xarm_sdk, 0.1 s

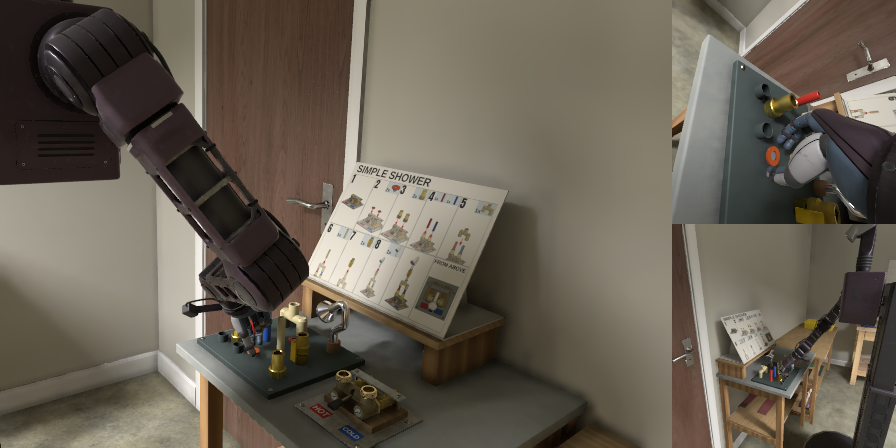R 392 32 22, 24 -20 -95, 63 78 0, 32, tips 13 17 105, 20 62 105, 5 62 105, -8 34 56, -18 33 50. Base. Camera -124 -842 513, 61 76 -23, 79 -62 6
arm.set_servo_cartesian([391.6, 32.5, 21.9, -180.0, 18.1, 141.2])
arm.set_gripper_position(339)
arm.move_thumb(12.6, 17.0, 104.5)
arm.move_index(19.8, 61.8, 105.2)
arm.move_middle(5.2, 61.8, 105.1)
arm.move_ring(-8.4, 33.8, 55.5)
arm.move_little(-18.3, 33.4, 50.2)
base.move(0.0, 0.0, 0.0)

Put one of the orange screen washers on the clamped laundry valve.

arm.set_servo_cartesian([391.4, 32.9, 15.4, -180.0, 18.1, 141.1])
arm.set_gripper_position(338)
arm.move_thumb(12.7, 16.6, 104.7)
arm.move_index(19.8, 62.0, 105.2)
arm.move_middle(5.2, 61.3, 105.2)
arm.move_ring(-8.4, 33.8, 56.2)
arm.move_little(-18.1, 33.4, 50.3)
base.move(-0.1, 0.2, 0.0)
